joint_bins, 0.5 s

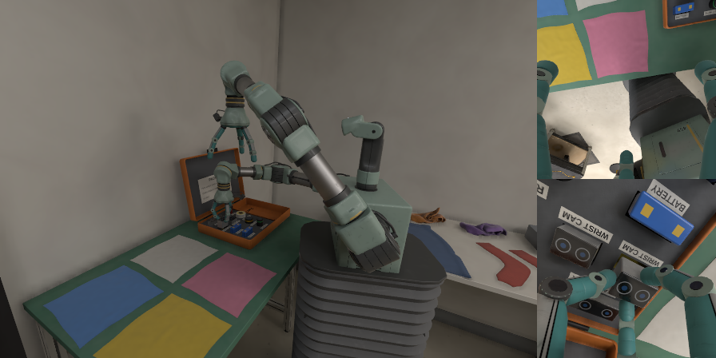R joints 88 38 -82 74 -132 117 107, 596 -283 87, 1 2 -100, 35 94 2, 31, tips 0 -21 145, 22 12 146, -21 12 146. L joints 142 0 -109 50 -95 143 -95, 453 0 465, 0 0 -100, 0 -100 0, 142, tips 0 82 147, 71 -41 147, -71 -41 147. Torso joints 330. Base. Camera 224 779 622, 14 -95 -28, -99 -16 4

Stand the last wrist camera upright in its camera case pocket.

126 127 128 125 130 126 125 28 128 127 129 127 129 127 128 128 128 128 128 128 128 128 128 128 255 128 128 128 128 128 128 128 128 128 128 128 128 128
